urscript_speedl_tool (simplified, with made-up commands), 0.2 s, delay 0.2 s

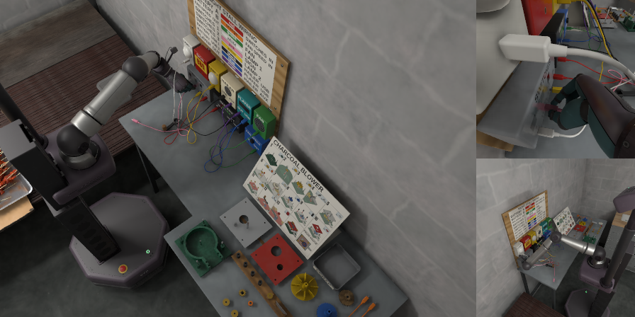R -204 1581 1318, 51 81 31, 51 0 -86, 0, tips 14 37 124, 16 59 127, 6 45 63, -10 43 56, -22 42 51. Base. Camera 1634, 1 87 50, 100 -1 0

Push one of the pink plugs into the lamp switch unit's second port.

speedl(in_tool([-0.060, -0.014, -0.117, 0.09, 0.00, -0.09]), a=5)
rq_move(224)
set_thumb([0.004, -0.023, 0.003])
set_index([-0.003, 0.019, -0.007])
set_middle([0.000, -0.005, 0.023])
set_ring([0.003, -0.004, 0.019])
set_little([-0.003, -0.004, 0.017])
set_base([0.000, 0.000, 0.00])
